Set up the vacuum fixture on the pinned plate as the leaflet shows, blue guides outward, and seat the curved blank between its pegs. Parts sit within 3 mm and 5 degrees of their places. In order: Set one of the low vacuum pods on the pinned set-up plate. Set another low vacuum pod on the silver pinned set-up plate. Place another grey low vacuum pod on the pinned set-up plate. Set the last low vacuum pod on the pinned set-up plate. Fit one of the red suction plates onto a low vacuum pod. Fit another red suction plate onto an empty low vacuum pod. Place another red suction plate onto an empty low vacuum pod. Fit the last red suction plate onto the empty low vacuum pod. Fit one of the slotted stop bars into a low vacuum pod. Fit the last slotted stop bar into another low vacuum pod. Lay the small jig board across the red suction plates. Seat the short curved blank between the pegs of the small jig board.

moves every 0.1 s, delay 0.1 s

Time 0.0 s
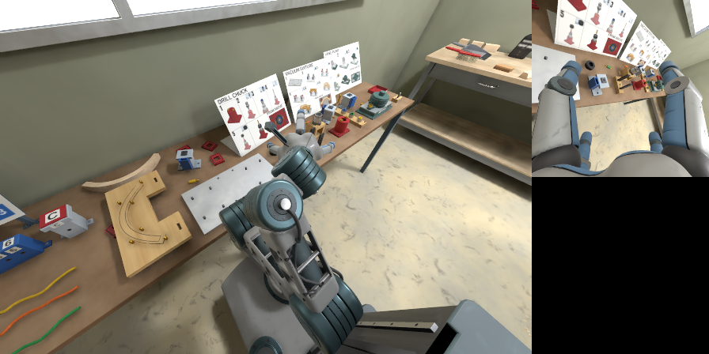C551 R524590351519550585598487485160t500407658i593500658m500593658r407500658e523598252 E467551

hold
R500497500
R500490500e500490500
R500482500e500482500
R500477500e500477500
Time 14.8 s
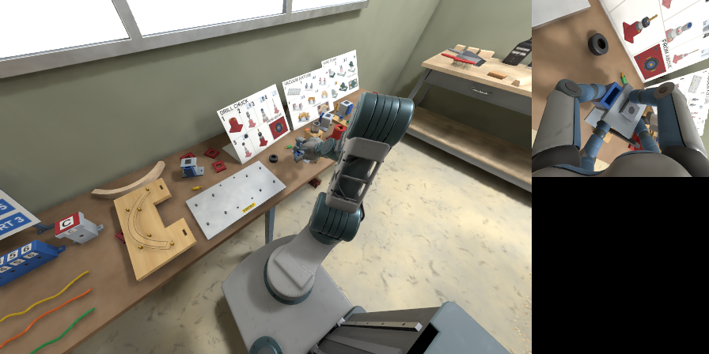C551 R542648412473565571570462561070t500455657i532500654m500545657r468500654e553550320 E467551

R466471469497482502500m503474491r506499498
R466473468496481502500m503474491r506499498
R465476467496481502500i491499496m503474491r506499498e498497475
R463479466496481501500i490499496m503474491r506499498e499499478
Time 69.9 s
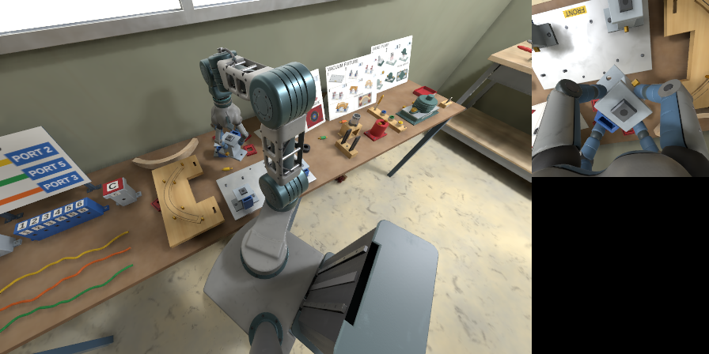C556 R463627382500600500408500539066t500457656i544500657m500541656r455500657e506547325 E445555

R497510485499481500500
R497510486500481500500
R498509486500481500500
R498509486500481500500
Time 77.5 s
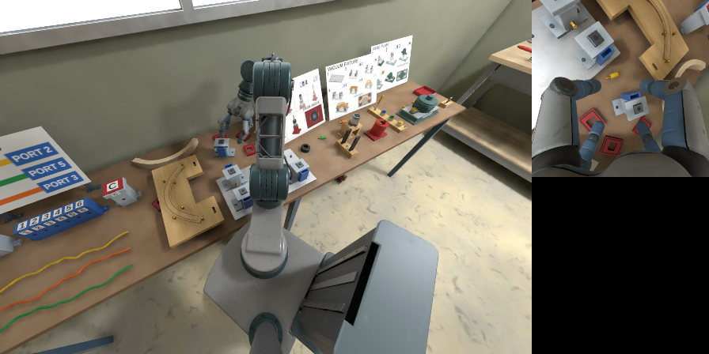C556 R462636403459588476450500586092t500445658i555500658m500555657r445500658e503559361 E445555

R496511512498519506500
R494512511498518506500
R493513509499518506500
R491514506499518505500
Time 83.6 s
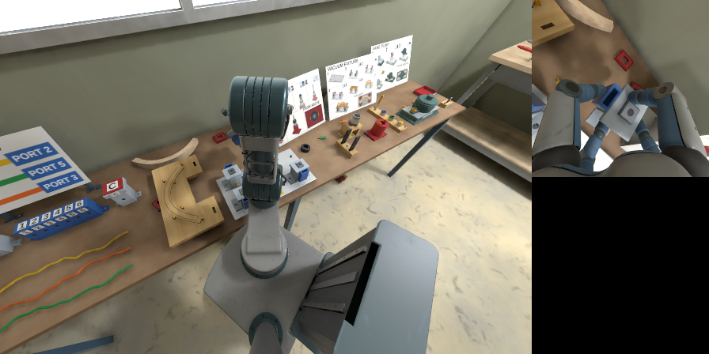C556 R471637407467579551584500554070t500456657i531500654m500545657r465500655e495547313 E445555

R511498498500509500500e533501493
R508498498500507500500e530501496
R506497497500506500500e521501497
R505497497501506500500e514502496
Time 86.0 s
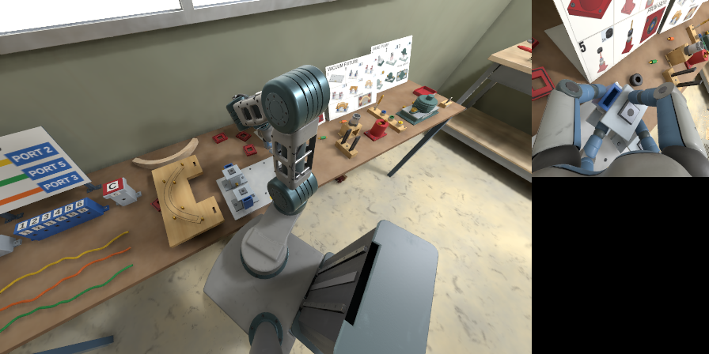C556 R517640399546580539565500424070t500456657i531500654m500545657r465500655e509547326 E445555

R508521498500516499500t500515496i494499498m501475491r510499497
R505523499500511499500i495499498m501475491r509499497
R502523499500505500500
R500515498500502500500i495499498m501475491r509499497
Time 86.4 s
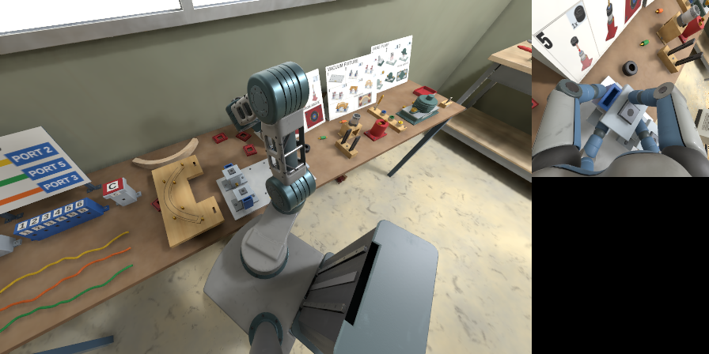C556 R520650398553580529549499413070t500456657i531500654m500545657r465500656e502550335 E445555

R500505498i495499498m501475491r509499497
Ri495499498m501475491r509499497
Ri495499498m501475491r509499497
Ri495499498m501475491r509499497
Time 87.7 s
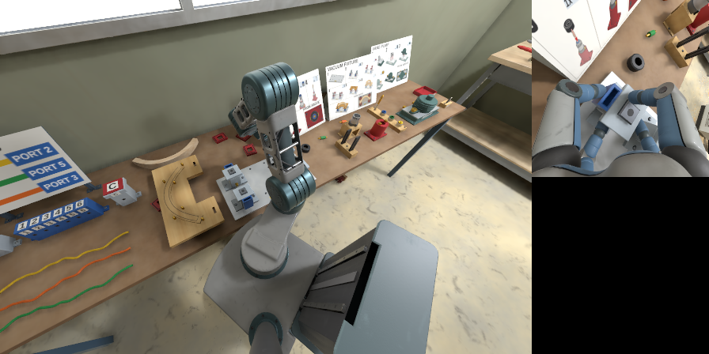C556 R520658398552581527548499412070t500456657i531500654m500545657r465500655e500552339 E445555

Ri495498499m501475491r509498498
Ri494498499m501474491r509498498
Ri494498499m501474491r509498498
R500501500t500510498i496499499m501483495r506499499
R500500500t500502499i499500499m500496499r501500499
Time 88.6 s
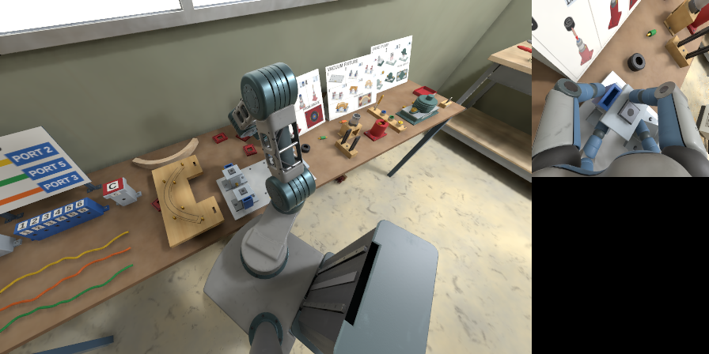C556 R520658399552581528548499412078t500452657i535500654m500548657r461500656e500552339 E445555

Rt500495500i516500502m500506500r486500501
Ri513500502m500502500
R499498499i507500502r497500501
R494491496
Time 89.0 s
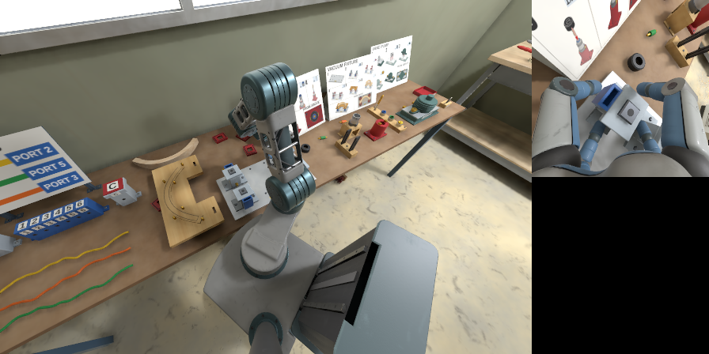C556 R520658398553581528548499412088t500446657i551500657m500553657r447500657e500552339 E445555

R489483494i502500501
R485477492
R484477493i498500500m500499500r501500500
R483483499499499501500t500504500i493500499m500494499r507500499
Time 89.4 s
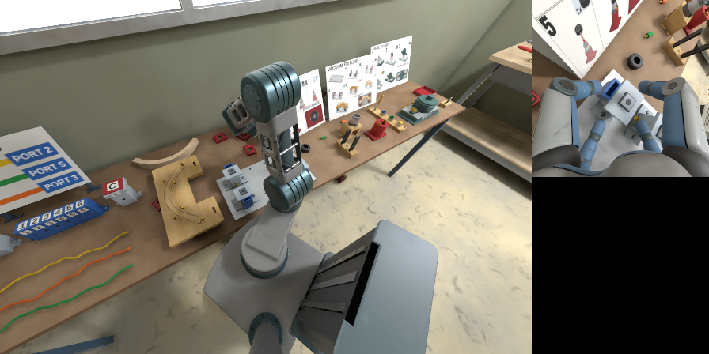C556 R514649396552581528548499412088t500447657i552500657m500553657r447500657e501549333 E445555

R479490507498498502500t500501500i499500500m500499500r501500500
R471496515496496505500t500505500i494500499m500493499r507500499
R462500522495494508500t500500501i503500501m500501501r498500501
R457502525494492511500
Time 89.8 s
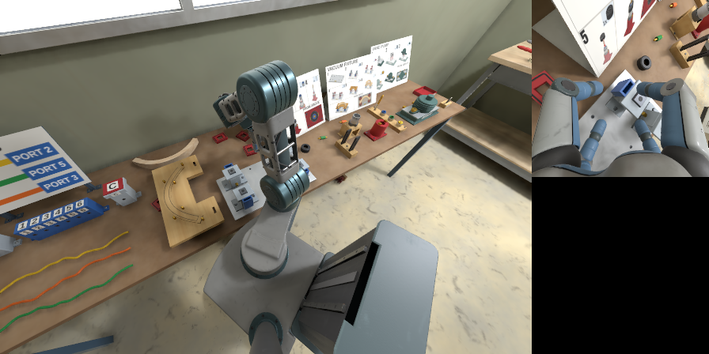C556 R502647401545586526553498415079t500450657i548500657m500548657r452500657e497550335 E445555

R455503526493490512500
R456504527492490512500t500499500i502500500r498500500
R458507530491490511500m500501500e491514526
R464511536491490511500
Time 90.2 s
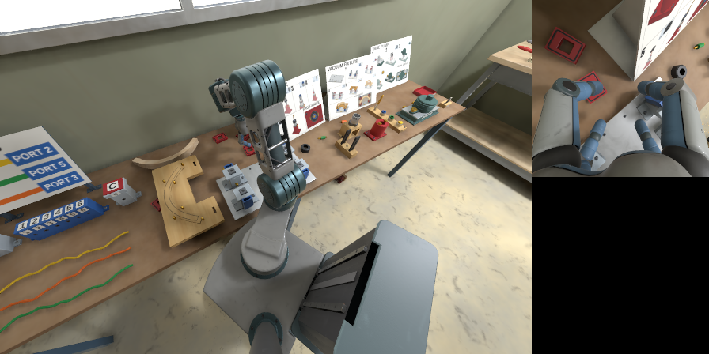C556 R483649413526594520565498424083t500448658i551500658m500551658r449500658e493554345 E445555

R472515541491490511500
R476517546491490511500
R480518548491490511500
R484519547491491510500
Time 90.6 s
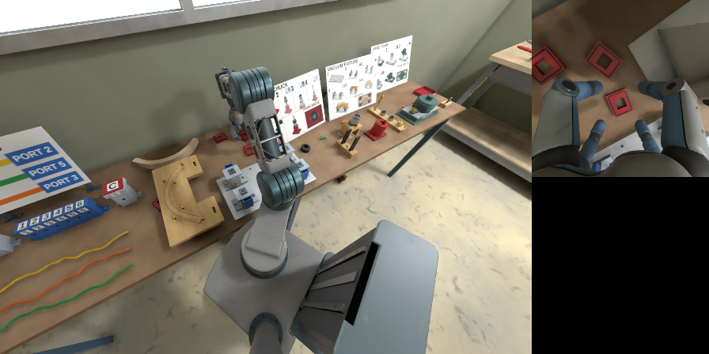C556 R471656431510599509575498434084t500448658i552500658m500551658r449500658e488566363 E445555

R487519543492492509500
R490516533495495506500
R494512522498497503500
R497507511
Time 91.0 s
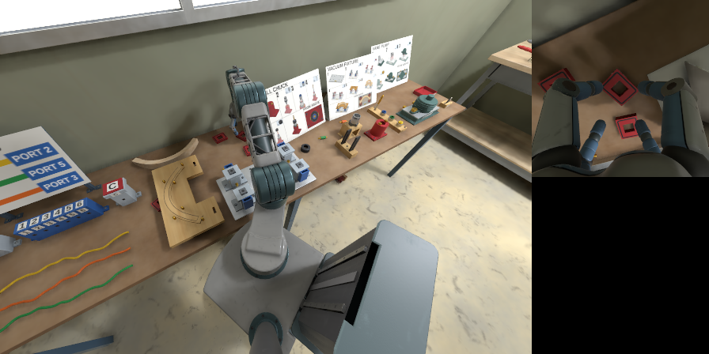C556 R466662445501600500581499441084t500448658i552500658m500551658r449500658e485582377 E445555

R500503504500500501500
hold
hold
R499509499
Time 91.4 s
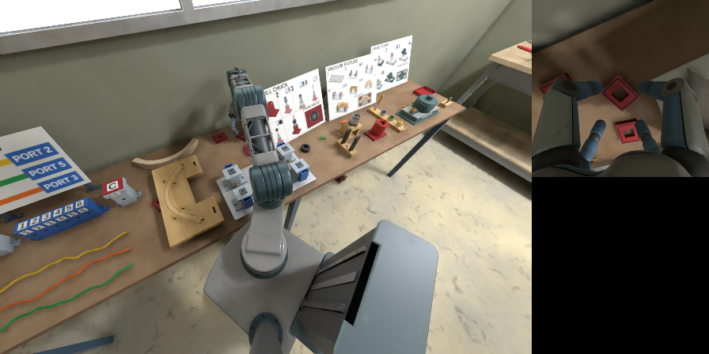C556 R466663446500600500581500441084t500448658i552500658m500551658r449500658e485583379 E445555

R499519499
R500526500
R501526501
R500522500
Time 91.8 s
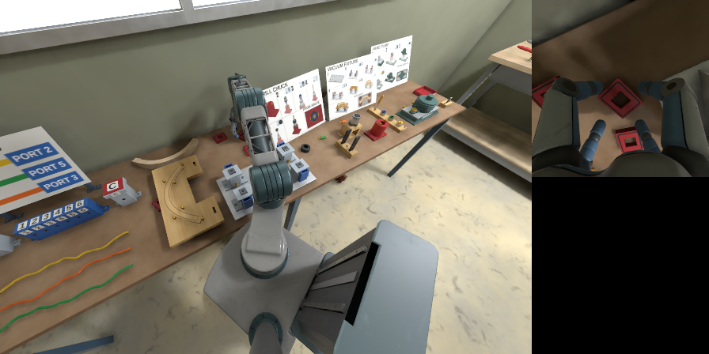C556 R466673446500600500581500441084t500448658i552500658m500551658r449500658e485587380 E445555

R500515500e502508502
R500508500
hold
hold
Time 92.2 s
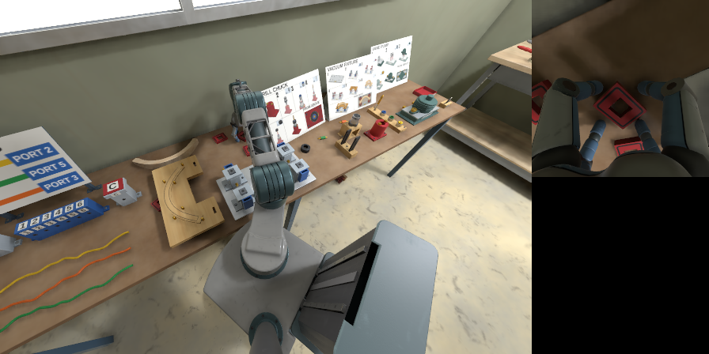C556 R466677447500600500581500441084t500448658i551500658m500551658r449500658e485589381 E445555

Rt500506500i494500500m500494500r506500500
Rt500504499i494500499m500494499r506500499
Rt500512497i481500496m500481496r519500496
Rt500520494i469500490m500469490r530500490
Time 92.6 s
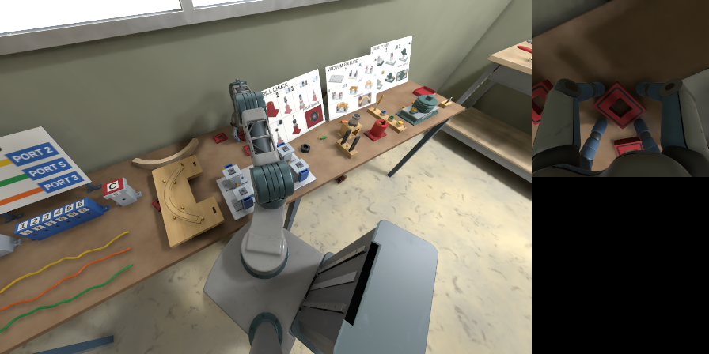C556 R466677446500600500581500441072t500454657i545500657m500545657r455500657e485589381 E445555

Rt500522494i468500489m500468489r532500489
Ri478500492r522500492
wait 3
R500492500
R500484500
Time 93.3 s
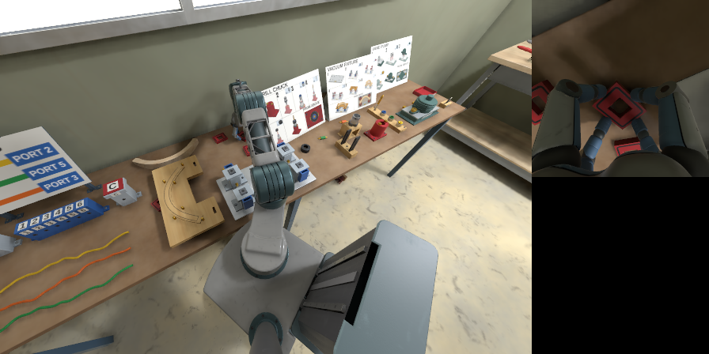C556 R466677446500600500581500441066t500457656i535500655m500541656r464500655e485589380 E445555

R500481499
R500483499
R500490500
hold
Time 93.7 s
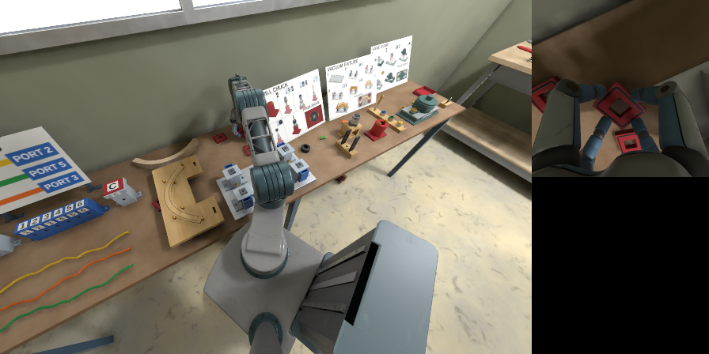C556 R466670446500600500581500441066t500457656i535500655m500541656r464500655e485586379 E445555

hold
hold
R503491492500499500500
R507481484500496500500
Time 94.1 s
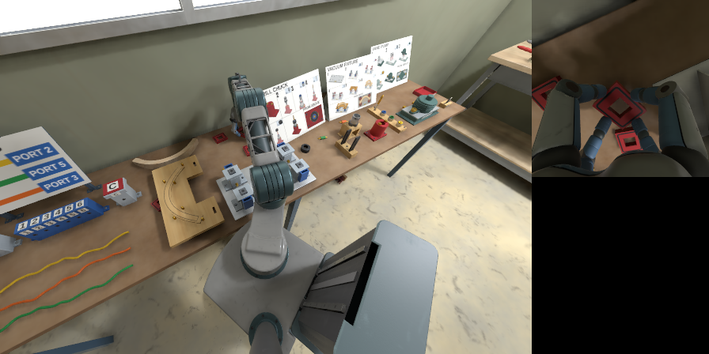C556 R466670446500600500581500441066t500457656i535500655m500541656r464500655e486584378 E445555

R512471475501491500500
R515467469500485500500
R518466465500482500500e523466469
R520466465499481500500
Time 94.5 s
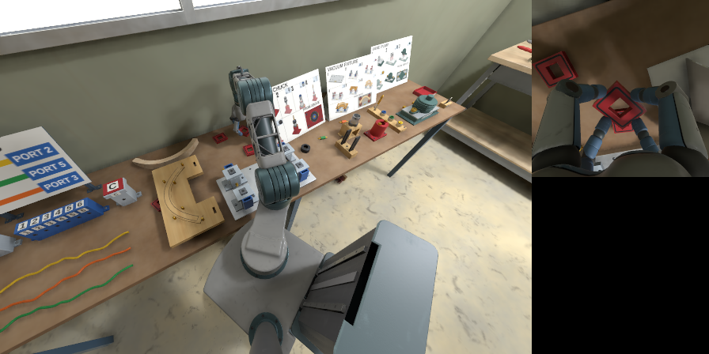C556 R472657435500600501589501455066t500457656i535500655m500541656r464500655e494569367 E445555

R521466465499481500500
R521467466499481500500
R525468467500480500500
R529470468500480500500
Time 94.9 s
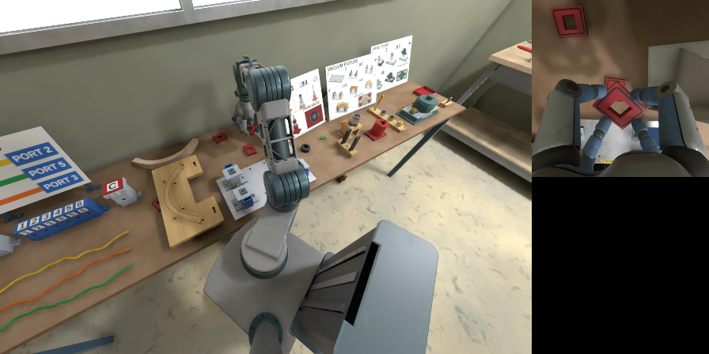C556 R481643420500600501598501482066t500457656i535500655m500541656r464500655e504557351 E445555

R533474470499481500500
R537479472499481500500
R543487475499481500500
R546495478499480500500e529495477
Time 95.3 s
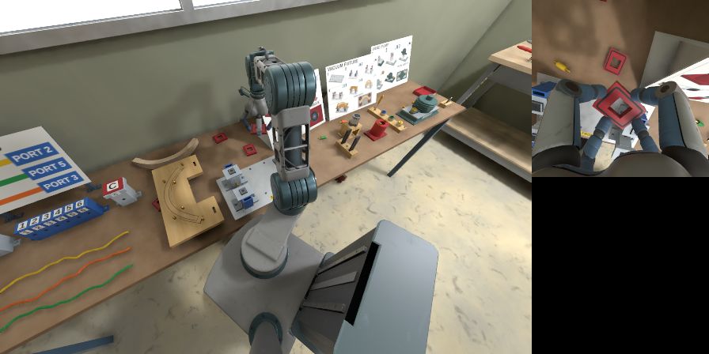C556 R495633408499600502599501511066t500457656i535500655m500541656r464500655e515550337 E445555

R547505482499481500500
R546513484499482500500
R541523487499483500500
R535529489500485500500
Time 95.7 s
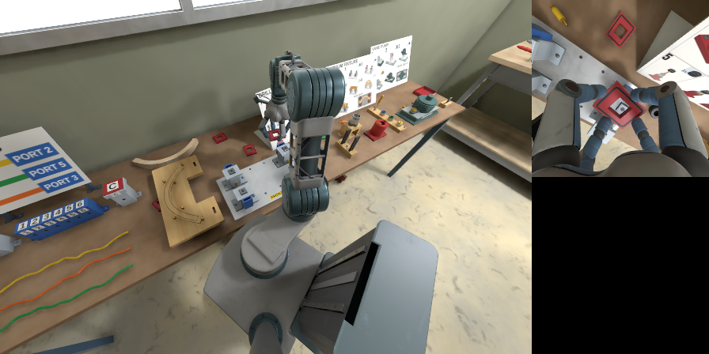C556 R515637400498600501592501538066t500457656i535500655m500541656r464500655e525550331 E445555

R522529493500491500500
R509524497
R501514499
R500504500
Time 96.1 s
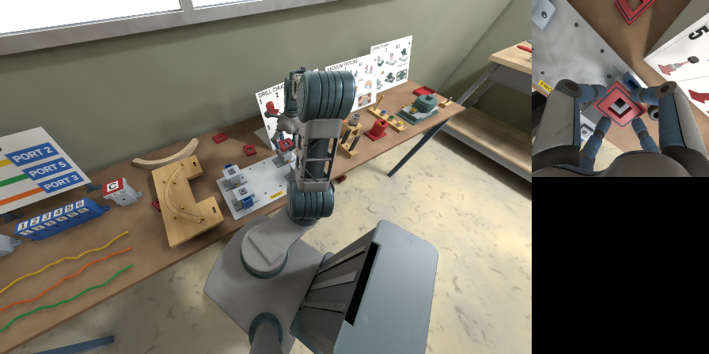C556 R523648397498600500588502548066t500457656i535500655m500541656r464500655e527551332 E445555

hold
hold
hold
hold
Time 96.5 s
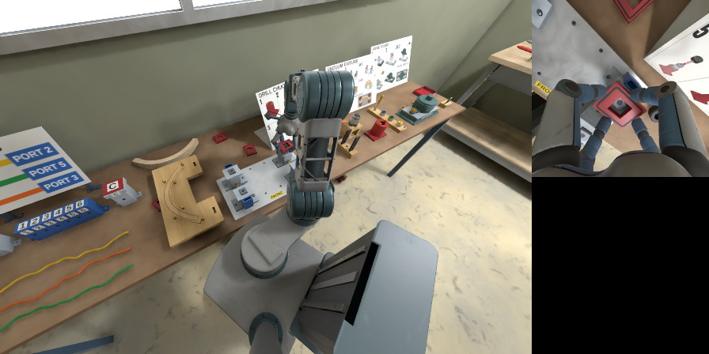C556 R523649397498600500588501548066t500457656i535500655m500541656r464500655e527551332 E445555

R499503500500500499500
R499507500
R499508499500499499500
R499507499
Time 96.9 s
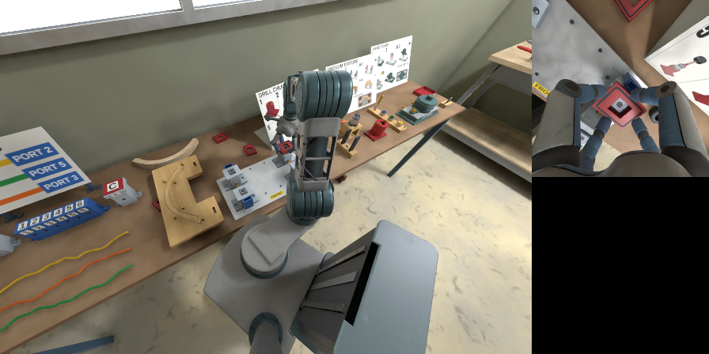C556 R523651397499600500587500548066t500457656i535500655m500541656r464500655e527552333 E445555

R499504500
hold
R500500500
hold
Rt500515496i484499495m499478493r516499495
Rt500505499i495500498m500492498r506500498
Rt500499500i501500500m500501500r499500500
Rt500497500i503500500m500503500r497500500
R500500500t500495500i505500500m500505500r495500500
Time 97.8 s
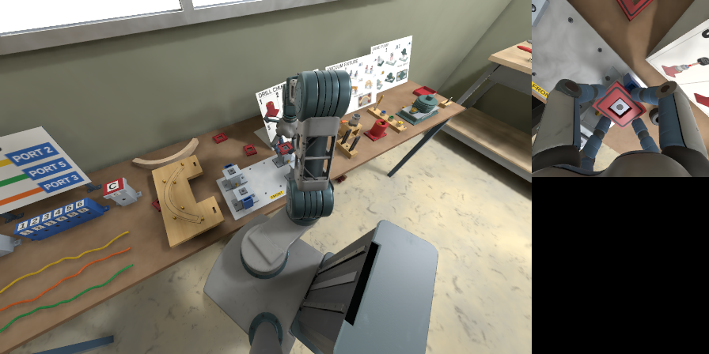C556 R522652397500600500587500549069t500455656i537500655m500543656r463500655e526552334 E445555

Rt500492500i513500501m500508500r487500501
Rt500494501i512500502m500507501r488500502
Rt500498501
Ri505500501
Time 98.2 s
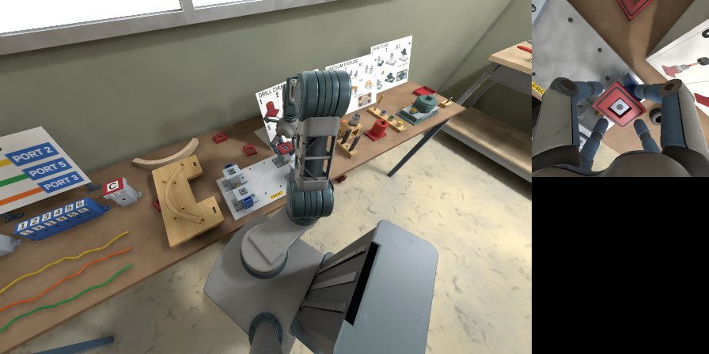C556 R522652397500600500587500549083t500448657i548500657m500550657r452500656e526552334 E445555

hold
Rr499500500
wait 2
R500489500
R500479500
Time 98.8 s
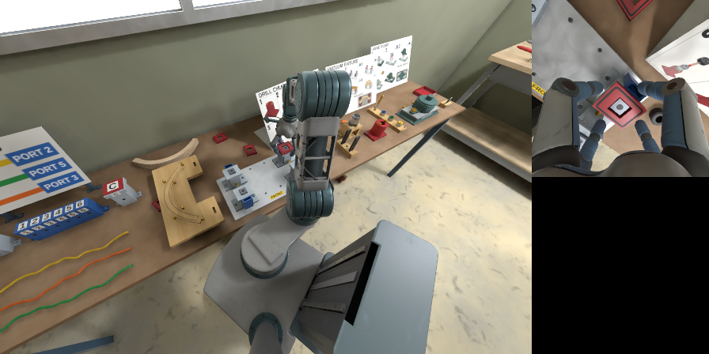C556 R522652397500600500587500549083t500449657i551500657m500551657r449500657e526551333 E445555

R500474500
R497476501
R487486505
R476497510500501500500
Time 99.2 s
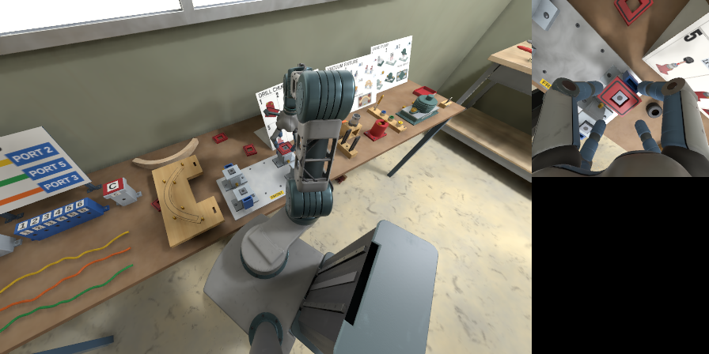C556 R521641398499600501587500549083t500449657i551500657m500551657r449500657e525550331 E445555

R464505514499503500500e486506517
R456509518500504500500e481508523
R453514520500505500500e477509526
R454517521500505500500
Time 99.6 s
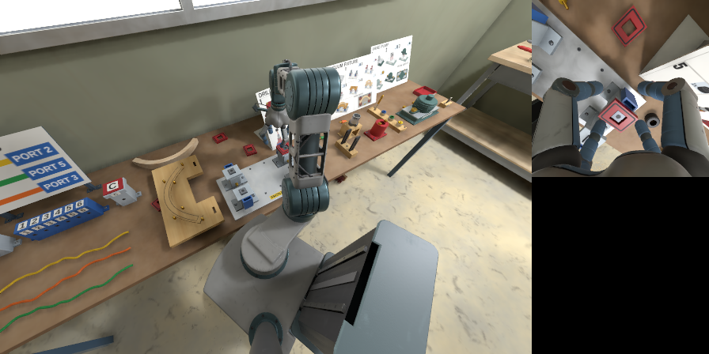C556 R505644404500600500589500545083t500449657i551500657m500551657r449500657e517553340 E445555

R457523520500505500500
R460528520500504500500
R462529519501502500500
R464527518
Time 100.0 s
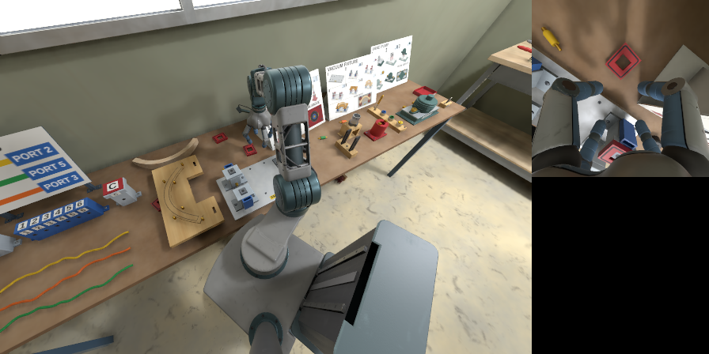C556 R487654413500600499592500538083t500449657i551500657m500551657r449500657e506559353 E445555

R473522513
R482517509
R492509504
hold
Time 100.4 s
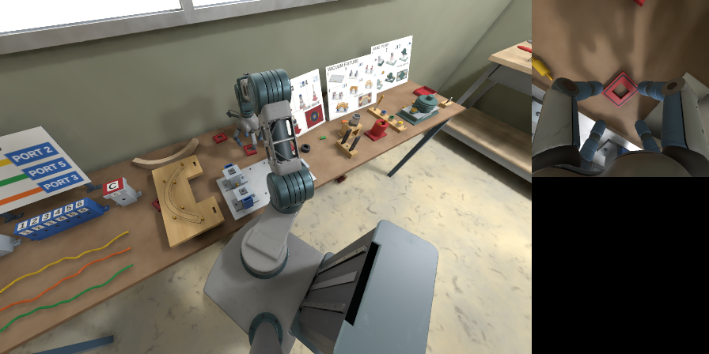C556 R477663418500600500592500538083t500449657i551500657m500551657r449500657e499564359 E445555

hold
hold
R500509500
R500519500
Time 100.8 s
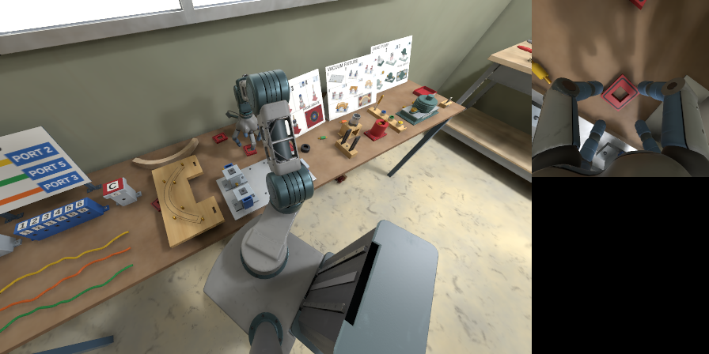C556 R477663419500600500592500538083t500449657i551500657m500551657r449500657e499564359 E445555

R500525500e499512508
R500526500
R500522500
R500515500
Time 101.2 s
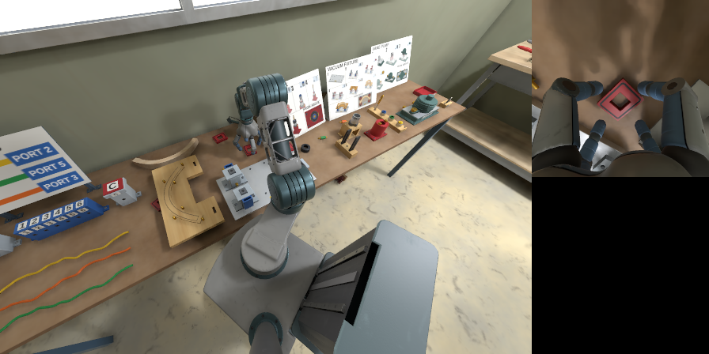C556 R477674419500600500592500538083t500449657i551500657m500551657r449500657e498569363 E445555

R500507499
R500502499
hold
Rt500506500i495500500m500494500r505500500
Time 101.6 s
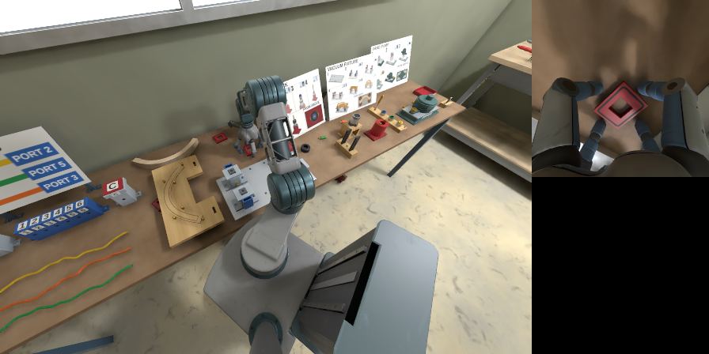C556 R477677418500600500592500538083t500449657i551500657m500551657r449500657e498569364 E445555

Rt500502500i497500500m500497500r503500500
Rt500508499i486500498m500486498r514500498
Rt500516496i474500493m500474493r526500493
Rt500523493i467500488m500466488r533500488
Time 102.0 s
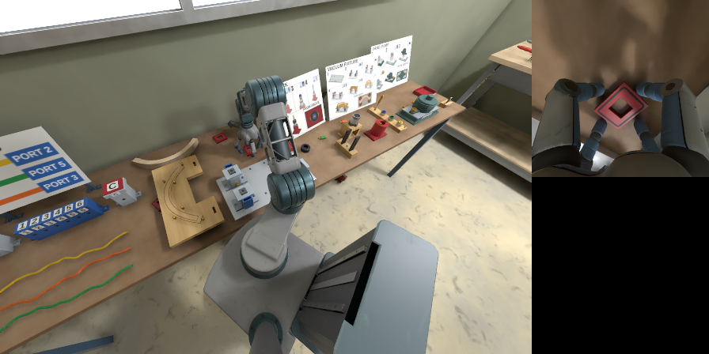C556 R477677418500600500592500539070t500455657i544500657m500544657r456500657e498569364 E445555

Ri470500489m500474490r530500489
Rt500508498i474500491m500481493r526500491
hold
Rm500482493
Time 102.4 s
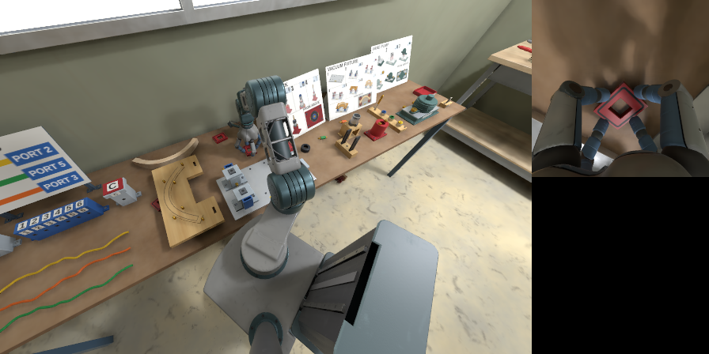C556 R477677418500600500592500539053t500464655i543500656m500536655r458500656e498569364 E445555

Rt500507498i475500492r525500492
Rm500483494
Ri476500492r524500492
Rt500506498m500484494
R500498500
R500492500i477501493r523501493
R500485500i477501493r523501493
R500482500i477501493r523501493
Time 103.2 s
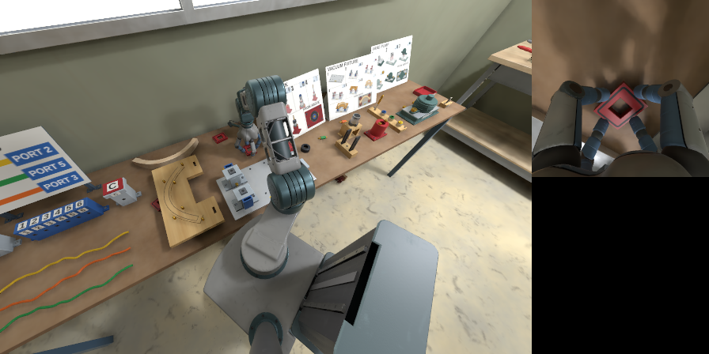C556 R477675418500600500592500539053t500464655i543500656m500536655r458500656e498568362 E445555

R500484500i477501493r523501493
R500490501i477501493r523501493
R500496500i477501493r523501493
Ri477501493m500485495r523501493
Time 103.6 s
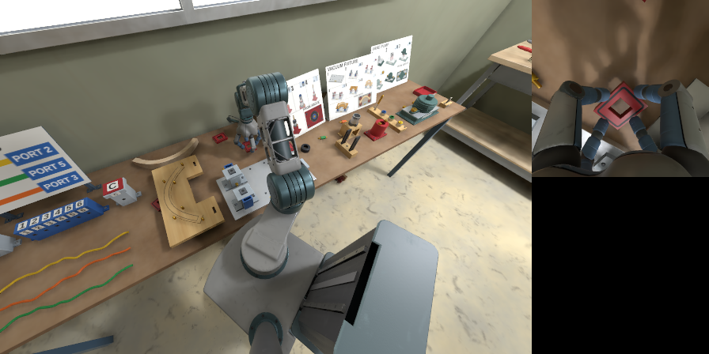C556 R477669418500600500592500539053t500464655i543500656m500536655r458500656e499566361 E445555

Ri477501493r523501493
R500498500i477501493r523501493
R501488499500502500500i477501493r523501493
R504476497500505500500t500505499i477501493r523501493
R509467493500510500500i477502493r523502493
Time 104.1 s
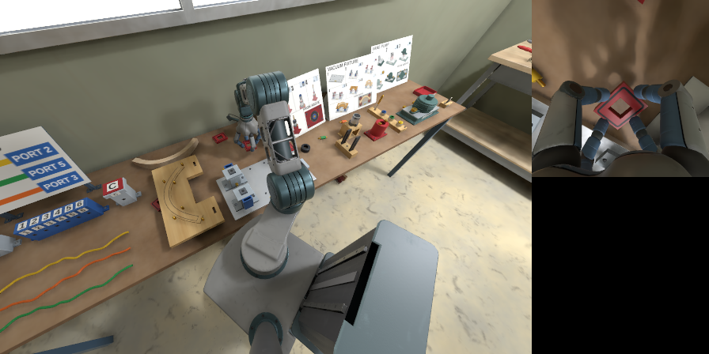C556 R477664418500600500593500535053t500464655i543500656m500536655r458500657e500564359 E445555

R515465489500515500500i478502493r522502493
R520468484499519500500i478502493r522502493
R524472481499520500500i478502493r522502493
R526475479500519500500i478502493r522502493e522486473
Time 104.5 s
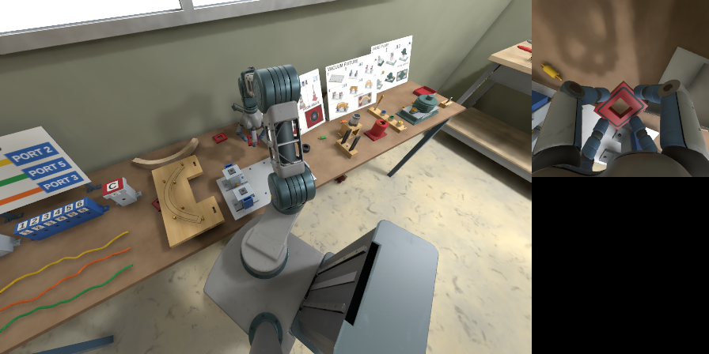C556 R485651412500600500599500510053t500464655i543500656m500536655r457500657e506556349 E445555

R528478478500519500500i478502493r522502493
R529480477499519501500i478502493r522502493
R529482478499519501500i478502493r522502493
R530483478500520500500i478502493r522502493
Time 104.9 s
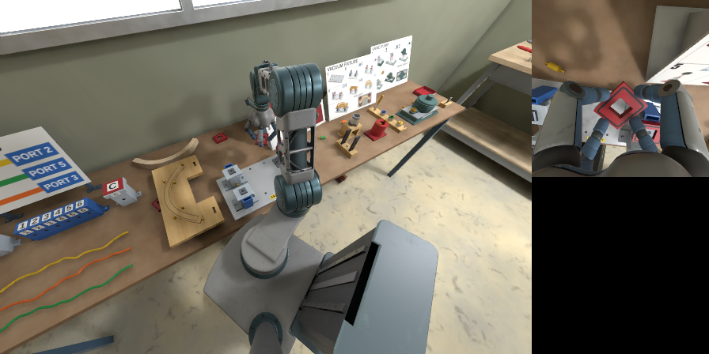C556 R498642402499600501598501482053t500464655i543500656m500536655r457500657e515551336 E445555

R531483477500520500500i478502493r522502493
R530484477499519500500i478502493r522502493
R530485477499519500500i478502493m500486495r522502493
R531486477500519500500i478502493r522502493
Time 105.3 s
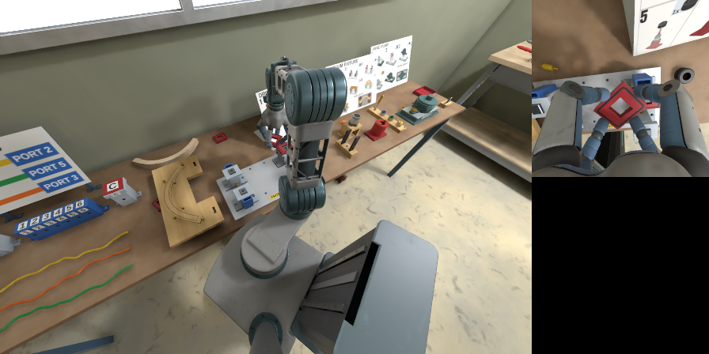C556 R511635392499600501589502454053t500464655i543500656m500536655r458500657e522547323 E445555

R532487476500519500500i478502493r522502493
R532492475499519500500i478502493r522502493e514498473
R532499475499519500500i478503493r522503493
R532507476500520500500i478503493r522503493
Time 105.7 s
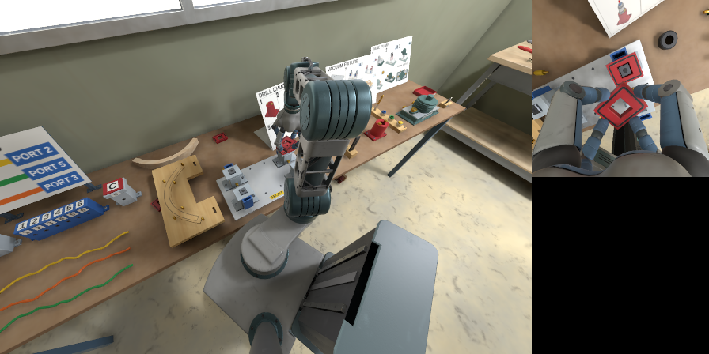C556 R524632381499600502572502431053t500464655i543500656m500536655r458500657e527546311 E445555

R529514478500519499500i478503493r522503493
R524523480500517499500i478503493r522503493
R519530484500515500500i478503493r522503493
R512530491500509500500i478503493r522503493
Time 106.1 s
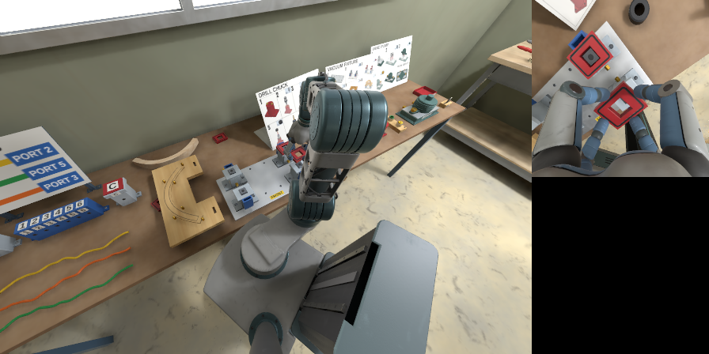C556 R535642373500600502551502414053t500464655i543500656m500536655r458500657e529546306 E445555

R505524496500503500500i478503493r522503493
R501514499i478503493r522503493
Ri478503493r522503493
Ri478503493r522503493
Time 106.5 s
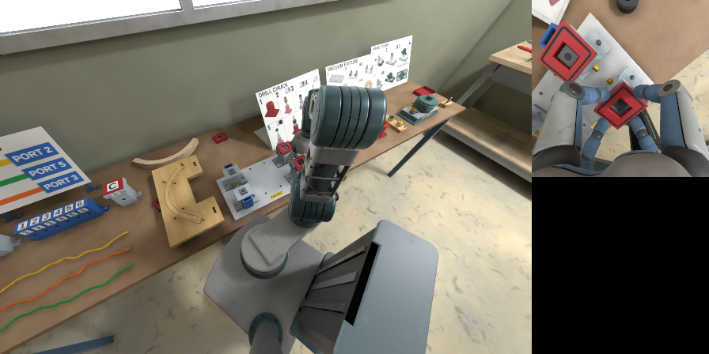C556 R537649372500600502549502413053t500464655i543500656m500536655r458500657e530546309 E445555

Ri478503493r522503493
Ri478503493r522503493
Ri478503493r522503493
R499501500i478503493r522503493
R499505500499500500500i478504493r522504493
R499508500i478504493r522504493
R500508501i478504493r522504493
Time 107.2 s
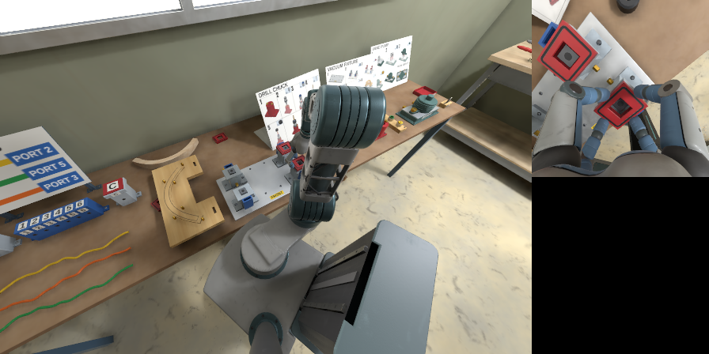C556 R536650372500600501549501413053t500464655i543500656m500536655r458500657e530546311 E445555

R500506500i478504493r522504493
Ri478504493r522504493
Ri478504493r522504493
Ri478504493m500485495r522504493
